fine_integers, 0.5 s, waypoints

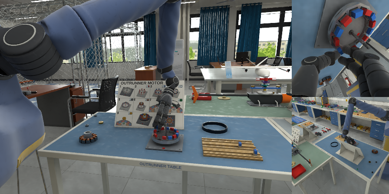R 465 -594 66, -55 34 -76, -84 -23 50, 0, tips 0 -11 176, 15 13 178, -15 4 175. Base. Camera -493 -601 441, 97 6 -23, 6 -100 -4
46535,-59350,6614,21460,-18756,-10368,0,0,-1102,17588,1517,1250,17792,-1517,430,17540,0,0,0

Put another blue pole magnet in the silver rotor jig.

46484,-59319,5422,21459,-18760,-10366,0,0,-478,17343,1517,274,17400,-1517,346,17507,-1,0,1
